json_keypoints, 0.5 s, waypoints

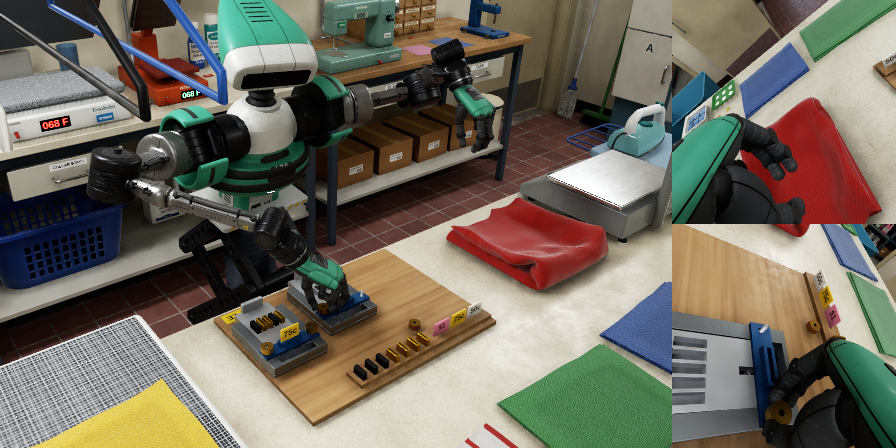R 531 -204 63, -2 0 -100, 60 80 -1, 15, tips 16 29 124, 23 58 125, 6 62 125, -10 41 57, -21 41 52. L 480 304 264, 1 0 -100, -100 0 -1, 24, tips 15 -28 124, 24 -66 125, 7 -66 125, -10 -40 66, -22 -39 60. Base. Camera 1346 -925 870, -64 59 -49, 67 74 2
{"right": {"points": [534.1, -204.4, 182.9, 520.8, -218.0, 63.1, 541.8, -189.6, 62.7], "thumb": [16.3, 29.4, 124.3], "index": [23.3, 57.7, 125.1], "middle": [6.1, 61.8, 125.1], "ring": [-9.6, 40.9, 57.2], "little": [-21.5, 40.8, 52.0]}, "left": {"points": [479.0, 303.7, 384.4, 458.5, 303.8, 264.1, 502.0, 303.8, 264.6], "thumb": [15.0, -27.6, 124.3], "index": [24.0, -66.1, 125.3], "middle": [6.7, -66.3, 125.3], "ring": [-10.1, -39.9, 66.2], "little": [-21.6, -38.7, 59.7]}, "base": [0.0, 0.0, 0.000]}

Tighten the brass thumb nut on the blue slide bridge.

{"right": {"points": [536.6, -207.0, 181.5, 524.8, -207.1, 61.7, 545.3, -204.0, 61.4], "thumb": [15.4, 45.3, 119.4], "index": [21.8, 50.5, 122.6], "middle": [5.7, 53.9, 122.0], "ring": [-10.5, 42.3, 55.9], "little": [-21.6, 42.3, 50.6]}, "left": {"points": [480.5, 303.5, 384.0, 459.9, 303.7, 263.8, 503.5, 303.8, 264.3], "thumb": [15.0, -27.2, 124.3], "index": [23.6, -66.7, 125.3], "ring": [-10.2, -39.9, 66.1], "little": [-21.3, -38.7, 59.8]}, "base": [0.1, -0.2, 0.000]}
